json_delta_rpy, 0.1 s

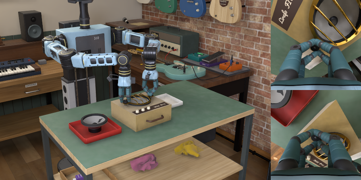R 585 -55 123, 0 0 -100, -75 66 0, 0, tips 18 -8 132, 19 0 129, -19 8 132, -19 0 129. L 580 109 123, 0 0 -100, -76 -65 0, 0, tips 19 1 129, 19 -5 131, -19 0 128, -19 9 132. Base. Camera 1906 -893 770, -77 53 -36, 57 82 -1

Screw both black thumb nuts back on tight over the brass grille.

{"right": {"rotation": {"roll": -0.1, "pitch": 0.0, "yaw": -11.9}}, "left": {"position": {"x": 0.7, "y": 0.2, "z": -0.2}, "rotation": {"roll": -0.1, "pitch": 0.1, "yaw": -11.8}}}
